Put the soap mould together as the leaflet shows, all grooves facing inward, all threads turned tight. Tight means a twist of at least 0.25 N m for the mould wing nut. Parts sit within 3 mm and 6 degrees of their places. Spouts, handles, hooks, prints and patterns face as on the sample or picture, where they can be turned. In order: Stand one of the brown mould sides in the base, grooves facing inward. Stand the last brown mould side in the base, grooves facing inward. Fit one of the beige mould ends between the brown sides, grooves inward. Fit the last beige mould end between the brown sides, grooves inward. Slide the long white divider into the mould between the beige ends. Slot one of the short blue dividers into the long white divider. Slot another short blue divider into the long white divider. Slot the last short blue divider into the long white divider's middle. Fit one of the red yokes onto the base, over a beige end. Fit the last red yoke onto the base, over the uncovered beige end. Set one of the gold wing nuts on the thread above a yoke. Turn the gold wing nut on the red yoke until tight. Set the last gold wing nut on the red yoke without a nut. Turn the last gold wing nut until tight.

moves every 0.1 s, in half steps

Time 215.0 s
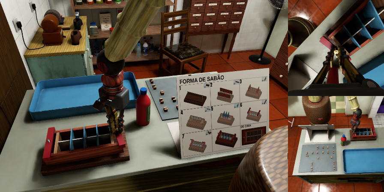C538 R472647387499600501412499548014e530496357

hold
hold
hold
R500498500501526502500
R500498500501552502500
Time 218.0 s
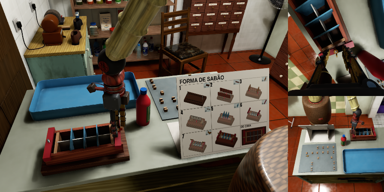C538 R472647387499600500519500598046e531495356

R502496499502460499500
R502494499502422499500
R503496498500402500500
R504496500500398500500
R503496501500398500500
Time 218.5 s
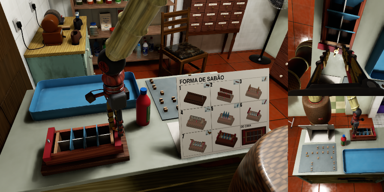C538 R472647387499600501447499585046e531495356

R502496499500398500500
R502496499500400500500
R503496498502400499500
R503496501502398499500
R502496503500402500500
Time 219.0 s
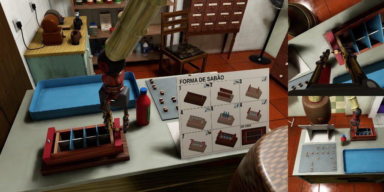C538 R472647387499600501400498509046e531495356

R499496517500424500500
R496496531500450500500
R494504536500476500500
R494510536
R497508521
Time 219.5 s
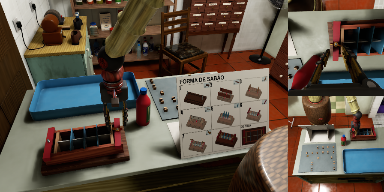C538 R470648395498600500403499477046e530498360

hold
R503494498
R503494498502500499460
R503496501500500500460
R503496501500500500460
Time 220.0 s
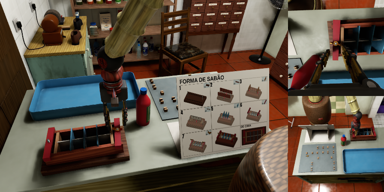C538 R470648395499600501403499478045e530499361

R503496501
R502496499500500500460
R502496499500500500465
hold
R503496498
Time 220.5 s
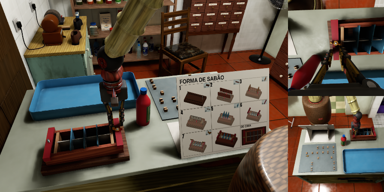C538 R470648395499600501403499478022e530499361

hold
hold
hold
hold
R503496501500500500524
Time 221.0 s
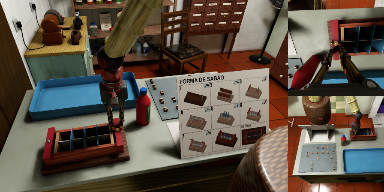C538 R470648395499600501403499478021e530499361

hold
hold
hold
hold
hold
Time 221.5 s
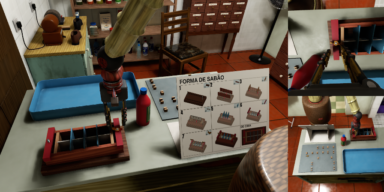C538 R470648395499600501402499478044e530499361

hold
hold
R502496496
R506490482
R509484469500496500500
R511484460500484500500
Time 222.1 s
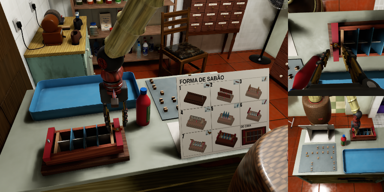C538 R470647392499600501403499477046e531497359

R512492459500468500500
R507496474500444500500
R505498492500424500500
R503498501500416500500
R503498501500414500500
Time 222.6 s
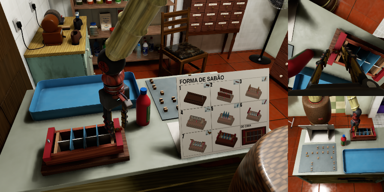C538 R472647387499600501428500431046e531495356

R502496499500414500500
R502496499500420500500
R503496498500450500500
R503496498500480500500
R502496499
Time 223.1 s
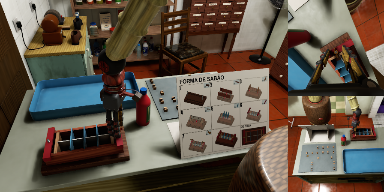C538 R472647387498600501475500403046e531495356

R502496499500500500460
R502498499500502500460
R503496501500502500460
R503496501
hold
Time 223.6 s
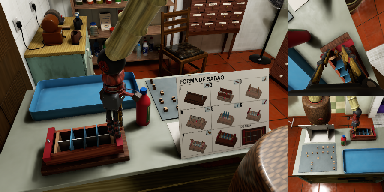C538 R472647387499600500474500403038e531495356

R503496498500500500460
hold
hold
hold
hold
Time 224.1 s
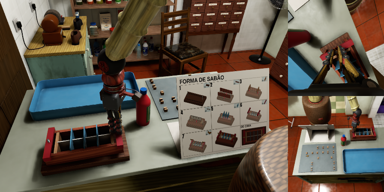C538 R472647387499600500474500403015e531495356

hold
hold
hold
hold
hold
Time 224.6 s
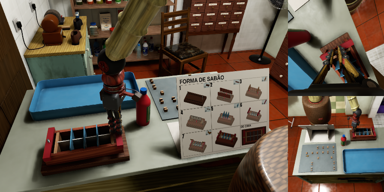C538 R472647387499600500474500403014e531495356

hold
hold
R502496499500540500500
R502496499501578502500
R502496499501596502500
R502496499501596502500
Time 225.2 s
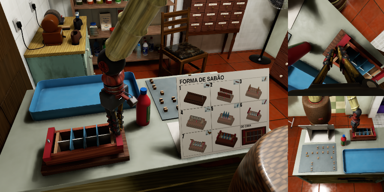C538 R472647387499600501435500424014e531495356

R502496499498598501500
R502496499499592503500
R503496501501558502500
hold
hold
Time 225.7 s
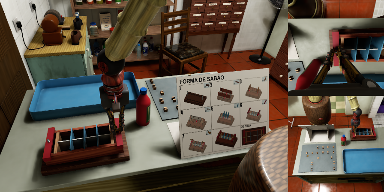C538 R472647387499600501403499475014e531496356

hold
R503496501501540502500
R503496501501580502500
R503496501501596502500
R503496501501598502500
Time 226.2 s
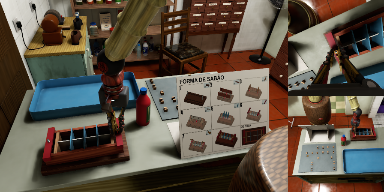C538 R472647387499600501402499520014e531496356

R503496501501598502500
R503498501501592502500
R504498500501558502500
R504496500501524502500
hold
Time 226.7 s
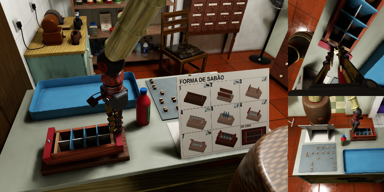C538 R472647387499600501431499573014e531496356

hold
R504498500500540500500
R504498500501578502500
R504498500501596502500
R504498500499598503500
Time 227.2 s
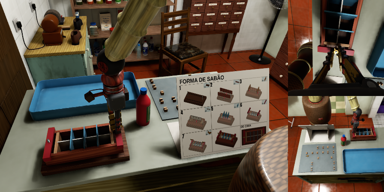C538 R471647387499600501469499595014e531496356

R504498500499598503500
R504498500500592500500
R504498500500562500500
hold
hold
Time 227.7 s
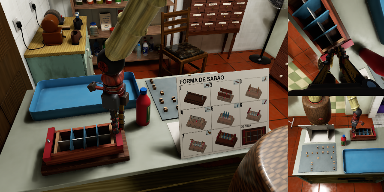C538 R471647387499600500528500596014e531496356

hold
R504498500500506500511
hold
hold
hold
hold
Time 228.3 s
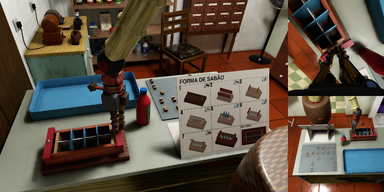C538 R472647387499600500529500596016e531496356

hold
hold
hold
hold
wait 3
R504494500
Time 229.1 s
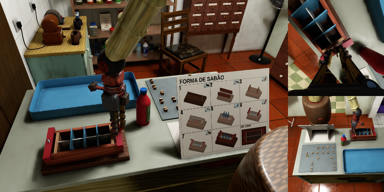C538 R472647387499600500530500595025e531496356

hold
hold
hold
R502478499500500500522
R503458498
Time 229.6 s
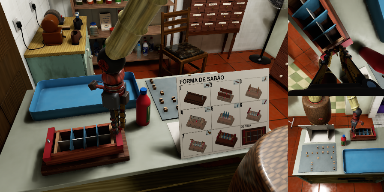C538 R472644387499600500530500595025e532495356

R503428501
R509412504500498500500
R522406524500492500500
R537412545500484500500
R551428563500476500500
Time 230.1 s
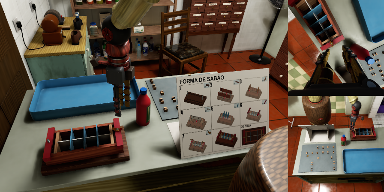C538 R477623393498600501522500597047e543482354

R557442568500468500500
R559454572499464498500
R559458572501462497500
R562466572501462497500
R564472573502462499500
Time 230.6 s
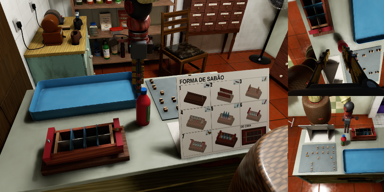C538 R492613413498600500489500599047e554476360

R568478571500462500500
R571482569500462500500
R573490568502462499500
R576498566502462499500
R577506563502462499500
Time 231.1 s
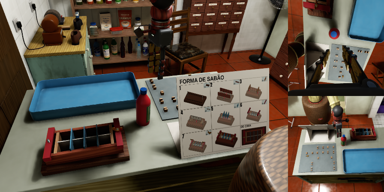C538 R511611432498600500456499590047e563475367

R579512559502462499500
R580518556502462499500
R582522555502462499500
R581526554501462497500
R580528549501460497500
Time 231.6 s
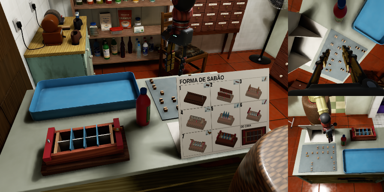C538 R531617447499600500428499569047e571479377

R581532546502460499500
R581532546502462499500
R582532548502462499500
R582534548502462499500
R581534546502462499500
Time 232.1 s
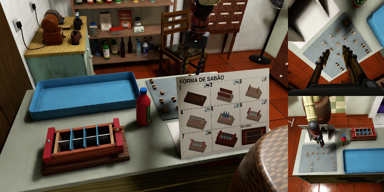C538 R552627460499600500408499539047e579485387

R581532546502462499500
R579530547502462499500
R579534547502462499500
R579536547502462499500
R578540546502462499500
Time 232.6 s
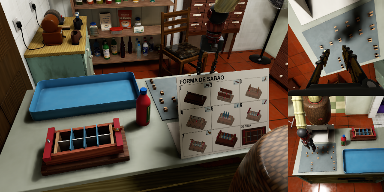C538 R573637474499600501400499505047e588494398

R575546545502464499500
R573556542502468499500
R560566536502478499500
R545570526502486499500
R523560514
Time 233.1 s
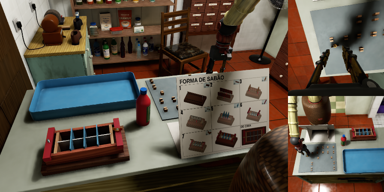C538 R589654484499600500401499484047e596508409

R507544503
R498520497
R497504495502500499500
hold
hold
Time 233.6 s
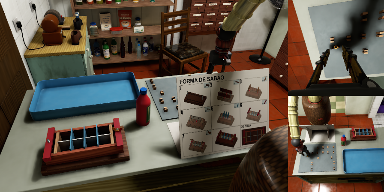C538 R589658484500600501401500484047e597513411

hold
R499496498
R496496498
hold
R496496498
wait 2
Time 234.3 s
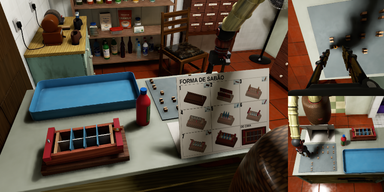C538 R588658484500600501401500484047e596513411

hold
R502506496500498500500
R504516495500496500500
R502524496500496500500
R499524498
R499522498
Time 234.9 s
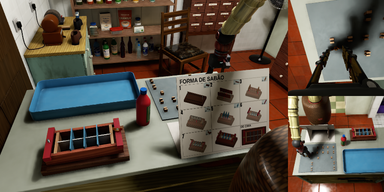C538 R589663484500600501402500481047e597516413

R500518496
hold
R499498498
hold
R499496498500500500460
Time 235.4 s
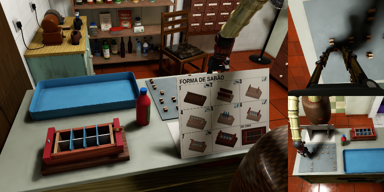C538 R589666484500600501402500481047e596518414

R499496498500500500460
R499496498500500500460
hold
hold
R501496497500500500460
